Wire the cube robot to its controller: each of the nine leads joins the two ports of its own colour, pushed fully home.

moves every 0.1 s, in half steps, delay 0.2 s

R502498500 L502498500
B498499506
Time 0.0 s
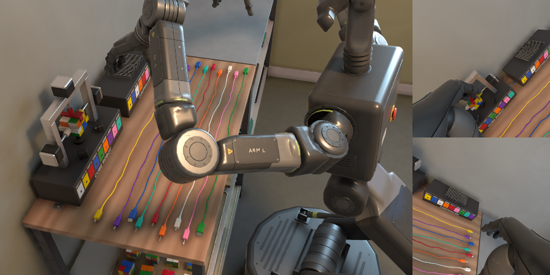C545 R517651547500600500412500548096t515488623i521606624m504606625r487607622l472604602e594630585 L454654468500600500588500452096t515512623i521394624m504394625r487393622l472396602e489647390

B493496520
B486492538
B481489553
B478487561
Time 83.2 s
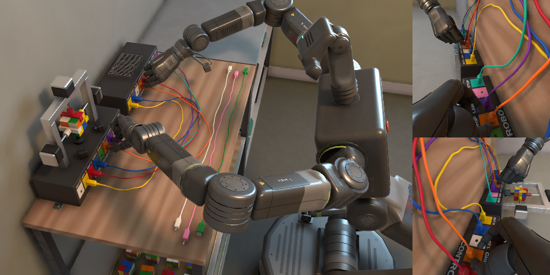C545 R448717542429565526464499407010t516530624i516566625m506544567r490543559l478541553e559670585 L431717469425566506494501400013t516474624i516435625m506455566r490458559l479459553e510668381

R559476508500536500500m500501504e532502522 L546474466500464500500t500499500i500502500m500500502r500501503l501502503e512498475
R578474522500542502500m500500502r500500502l500500502e541526541 L558472449500458500500m500500502l500500504e520496468
R601476536500548500500m500500502e553524542 L573476430500452502500r500500502l500500502e529488460
R620486551500552500500e563520541 L583486411500448502500m500500502l500500501
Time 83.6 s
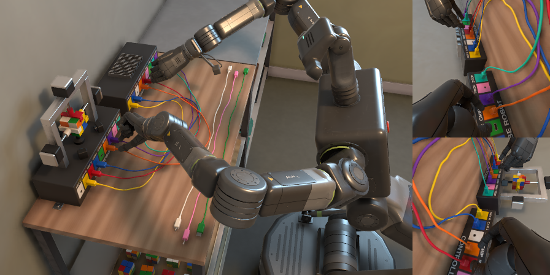C545 R457713544437566542444499417012t516528624i515566625m506543572r490541564l479539558e565660584 L438713464426566488516501401012t515472625i515433626m507456572r490460564l479462557e514664378

R629492558502554500500r500499501e565526541 L587494399498448500500r500499501e532504449
R629502566502552500500e567528537 L584504391498448498500e528520448
R628510570502554498500e565534535 L582512387498448498500
R622516571500552498500e558542530 L574518390498448498500
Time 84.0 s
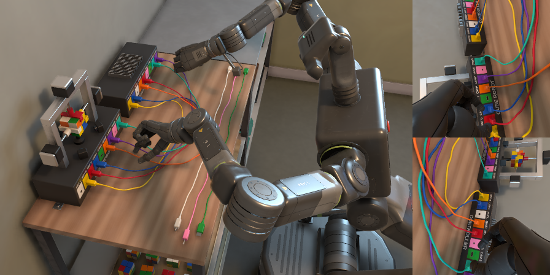C545 R479709554453565560420499440012t516528624i515566625m507543574r490541565l478539559e577665593 L453709448433565465547501412012t515472624i515434626m507456574r490460565l479461559e520663369

R618524571500552496500 L570524394498448498500e517530465
R601530564502552496500 L559530409496448498500e501530482
R580534552502554496500 L546536424496448498500e488522501
R555534538502554498500 L530534446496448498500e476500526
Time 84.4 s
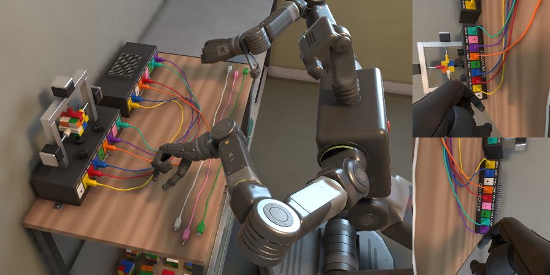C545 R503712569477565572404498471012t516528624i515566625m507543574r490540566l478539559e590673600 L469712426448565444574502433012t515472624i515434626m507456574r490460566l479461559e526667359

R538534529502552498500 L521534460498448498500e471484540
R521526518502544498500 L512526477498456498500
R513516511502534498500 L507516485498466498500
R508508503500520498500 L504508494498480498500
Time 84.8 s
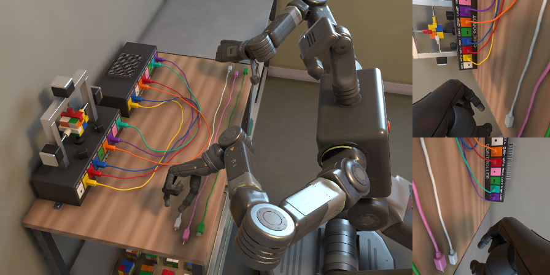C545 R516719578503565576400499505012t516528624i515566625m507543574r490540566l478539559e589675600 L477719413470564429592501462012t515472624i515434626m507456574r490460566l479461559e523669362

hold
L502500498
hold
hold
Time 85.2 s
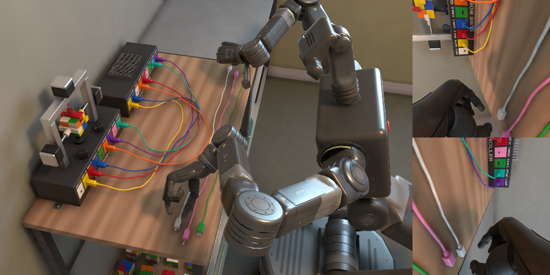C545 R519721579516564575402500521012t516528624i515566625m507543574r490540566l478539559e583674598 L478721412483564425597500477012t515472624i515434626m507456574r490460566l479461559e520668366

L502498500
hold
R500498500
hold
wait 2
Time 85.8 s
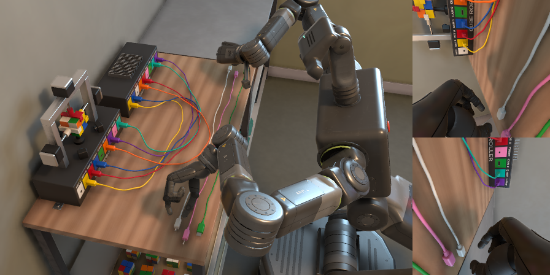C545 R518721579516564575402500521012t516528624i515566625m507543574r490540566l478539559e583673598 L478721411483564425597500477012t515472624i515434626m507456574r490460566l479461559e520668366

R500516500500502500500t499502500i500499500 L500516500t500498499i500503499
R496532498500504500500t500506499i501494499m500500499r500500499l501500499 L500532500t500493498i501507498m500500499r500500499l500499499
R496542498t500502500i500498500m499500500r500500501l501500500 L500542500t500498500i500502500m499500500r499500500l500499500
R496536498500502500500t500505499i500495499m500500499r500500499l500500499 L502538500t500496499i500504499m500500499r500500499l500500499
R500524500t500502500i500498500m500500501r500500501l500500501 L504526498t500500501i500500501m500500501r500500501l500500501e493506509
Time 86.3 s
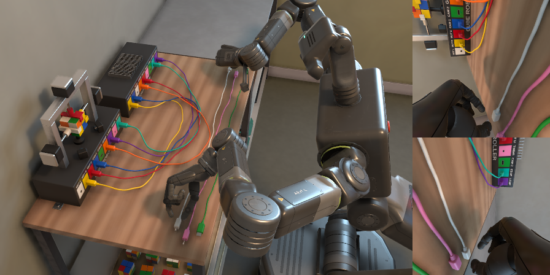C545 R518726579517564575403500523007t515531624i516563625m507543574r490540565l479539559e581674598 L478726411483564425597500477006t515469623i515438624m507456574r490460565l478461559e518669367

R498512500t500498500i500497500 L502512498t500498501i500503501e496502506
Ri500498501e494494494
Ri500497501 L502500500t500496500i501504500
Ri500496500 Lt500495500i501506500
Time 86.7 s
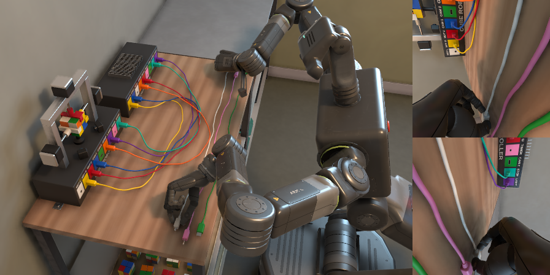C545 R517730579518564574403500523005t515532624i516561625m506543574r490540566l479539560e579676598 L478730411482564425597500477004t515468624i515439626m507457574r490460566l478461559e517671368

R502496498i501494500 L502498500t500495500i501507500
R500482496500492500500i501494500 L500488500500508500500t500497499i501505498
R495464492500482500500i501494500 L498478500502518500500t501493497i502509496m500500498r500500498l501500498
R489448487500468502500t500503500i500497499 L492466501502532502500t501491497m500500497r500500497
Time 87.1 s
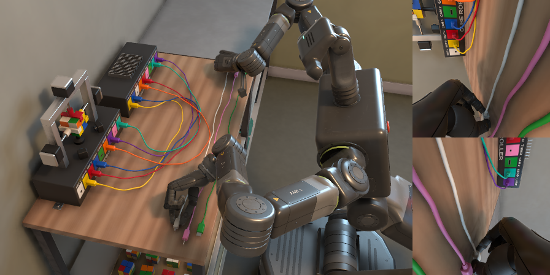C545 R517730579518564574403500523006t515529624i516556626m506543574r490540566l479539560e579675597 L478730412482564425597500477002t515466625i516441627m507456574r490460566l478461560e517671368

R480442477500460502500t501508498i501494497m500500498r500500498l500500498 L484460503500540502500t501494498i500504498l501500497
R461440465500454502500t502513497i502491496m500500497r500500497 L471458508500544500500m500500497r500500497
R444444452500454500500i502490496m500500497l501500497 L455462513500546500500i500505498m500500497r500500497l500500498e540526447
R425454440500454500500t501512497i502489496m500500497r500500497 L439470517502546500500t501494498i501507498m500500497r500500497l500500498
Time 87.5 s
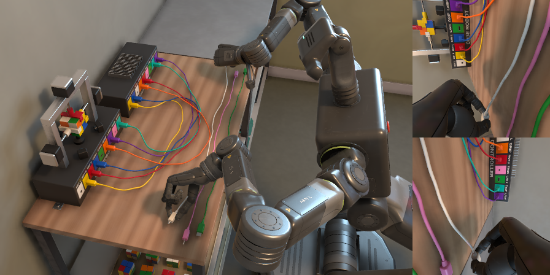C545 R513721576501564576400500501004t515530624i516554626m506543573r490540565l479539559e585675599 L475724412466564431590500456001t515466624i516442625m507456572r490460564l479461557e523672361

R412468428500454500500m500500497r500500497l501501497e456472479 L425478518502548502500t501492498i501508498m500500497r500500497l500500498
R404484421498452502500m500500497r500500497e446476474 L417488520502548500500t501491497i501509497m500500497r500500497l501499498
R399492417498452502500m500500497r500500497l500500498 L415494523500548500500t501490497i502510497m500500497l501499498
R398496420498454502500m500500497r500500497l500500498 L414498525500546502500t501489496i502511496m500500497r500499498l500499498
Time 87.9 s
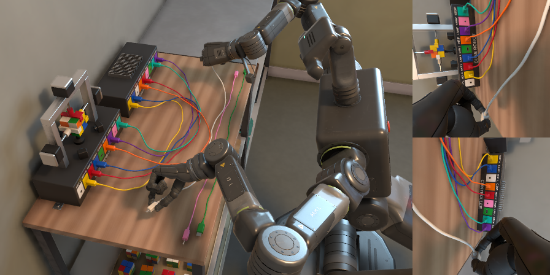C545 R497713563477564573404500470003t515531624i517554626m506543569r490540562l479540556e582670597 L462719416447564445572500431001t515465624i516442625m507456568r490460560l479461555e530676352

R396500422498454500500 L414498525502546502500m500500497r500499498
R396504426498454502500t502511497m500500497r500501497l500501498e438504471 L415502523502548500500t501489497l500499498
R400508431498452502500e444504470 L419502522502548500500m500499498r499499498
R412512445498456502500 L429504519502544500500
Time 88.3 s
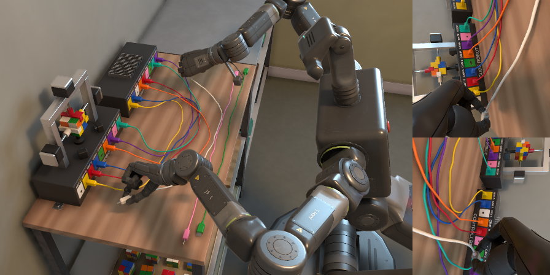C545 R476712547456565562418500442003t515531624i517554626m506543566r490540559l479540553e570668591 L444719421433564464547500412001t515465624i516442625m507456564r490459558l479459552e530679352

R423516460498460502500m500501498r499501499l500501499 L441504515502540500500
R436520471500462502500 L451504512502538502500r500498499l500499500e475510520
R448522482500460502500 L460504507500538502500e477540512
R461524489498460500500m500501499r500502499 L470506504500538502500t501491497i501509497e477556508
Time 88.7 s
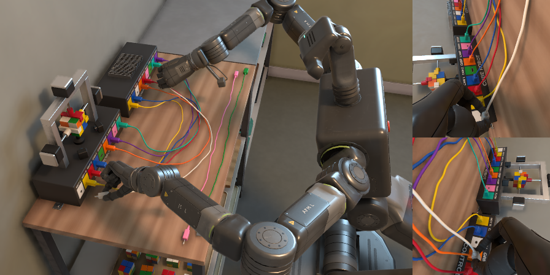C545 R458715535440565547438499422003t515531624i517554626m506544564r490541557l478541552e560669585 L430720425426565485520501402001t515465624i516442625m507455563r490458556l479459551e526677355

R474520498498464500500 L482504501500536502500t501494498i500505498r500500501l500501500
R482514503498468502500 L490502501500534502500t501493498i501507498m500500501l500501501
R486512507500470502500 L496500500500534502500t501495499i501505499m500501502r500501502
R490512507500472502500 L498502500502530500500r500501502l501501502
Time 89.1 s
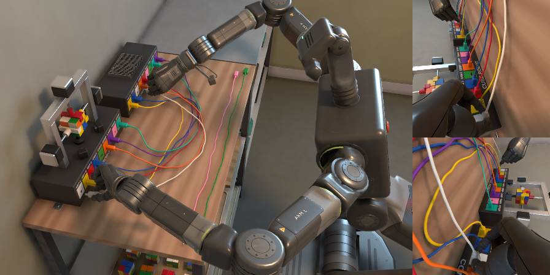C545 R451719532430565530460499409004t515531624i517554626m506545562r490543556l478542551e556670583 L424721426424565504496501400002t515465624i516441625m507455563r490457556l478458551e522685357

R494510504500476502500 L496502500502524500500m500501502r500501502
R498506504 L496500502m500500502
R498500502500494500500 L498496502498506502500
L500496502
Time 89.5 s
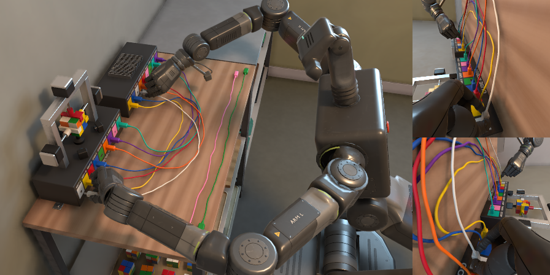C545 R448722533425564517476498403004t515531624i517554626m506545562r490543556l478542551e556676585 L423722426426564519478503403001t516465624i516441626m507456565r490458558l479459553e520691358

hold
hold
hold
hold
Rt503511497
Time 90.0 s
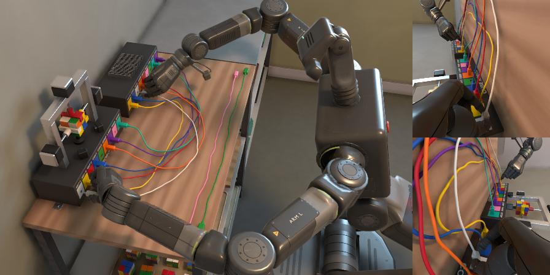C545 R448722533425564516477498403004t515531624i517554626m506545562r490543556l478542551e555679585 L422722427426564519476502403002t516465624i516441626m507456566r490458559l479460553e519691359

R504496502
hold
hold
hold
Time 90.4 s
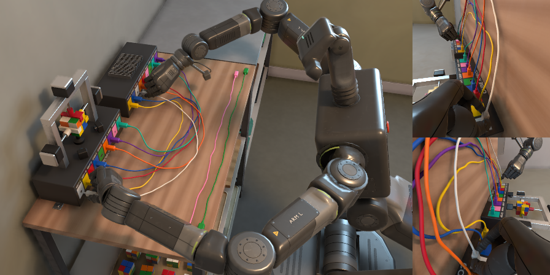C545 R448722533425564516477498403004t516531624i517554626m506545562r490543556l478542551e555679585 L422722427426564519477502403002t516465624i516441626m507456566r490458559l479460553e519691359

R496496498498502496500 L500494502
R492494497497504492500 L498494504
R490494497497502492500 L494494504
R492494501 L492496503
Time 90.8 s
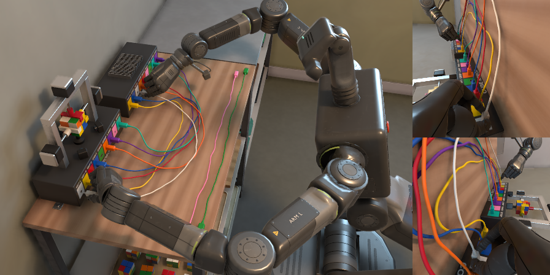C545 R447722533426566516476498403004t516531624i517554626m506545562r490543556l478542551e555679585 L422722427426564519477502403002t516465624i516441626m507456566r490458559l479460553e519691359

R494496504 L494496502
R496498502 L496496504
hold
R498498502
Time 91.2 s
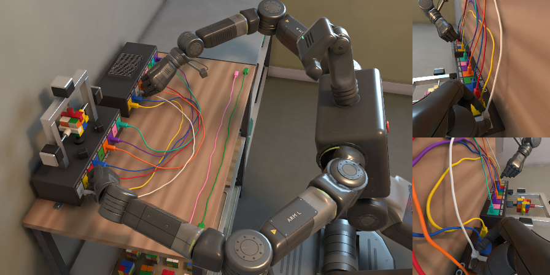C545 R445721533428568516476498403004t516531624i517554626m506545562r490543556l478542551e553679584 L420722427426564519476502403002t516465624i516441626m507456566r490458559l479460553e518691361

Lt500494498i501507498
Lt500493498m500500499
Lt500492497i501509497m500500498r500499499l500499499
R498498502t501520493i503481491m500499501r500500501 L498498502t501484494i503517493m500500499
